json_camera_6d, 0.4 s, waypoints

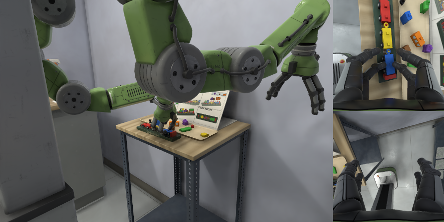R 404 -31 710, 7 90 43, 56 32 -76, 126, tips 18 -74 147, 18 74 147, -18 74 147, -18 -74 147. L -10 73 983, -4 65 76, 71 -52 48, 34, tips 18 25 147, 18 -25 147, -18 -12 143, -18 17 146. Base. Camera 389, -4 -96 -28
{"right": {"position": [0.404, -0.031, 0.710], "rotation": [0.825, -0.292, 0.483, 0.561, 0.324, -0.762], "gripper": 0.126, "thumb": [0.018, -0.074, 0.147], "index": [0.018, 0.074, 0.147], "middle": [-0.018, 0.074, 0.147], "ring": [-0.018, -0.074, 0.147]}, "left": {"position": [-0.010, 0.073, 0.983], "rotation": [-0.707, -0.557, 0.437, 0.706, -0.519, 0.481], "gripper": 0.034, "thumb": [0.018, 0.025, 0.147], "index": [0.018, -0.025, 0.147], "middle": [-0.018, -0.012, 0.143], "ring": [-0.018, 0.017, 0.146]}, "base": [0.000, 0.000, 0.000]}

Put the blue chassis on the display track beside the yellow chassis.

{"right": {"position": [0.405, -0.030, 0.710], "rotation": [0.825, -0.292, 0.483, 0.561, 0.324, -0.762], "gripper": 0.126, "thumb": [0.018, -0.074, 0.147], "index": [0.018, 0.074, 0.147], "middle": [-0.018, 0.074, 0.147], "ring": [-0.018, -0.074, 0.147]}, "left": {"position": [-0.009, 0.072, 0.981], "rotation": [-0.701, -0.559, 0.443, 0.712, -0.515, 0.477], "gripper": 0.034, "thumb": [0.018, 0.025, 0.147], "index": [0.018, -0.025, 0.147], "middle": [-0.018, -0.002, 0.139], "ring": [-0.018, 0.002, 0.139]}, "base": [0.000, 0.000, 0.000]}
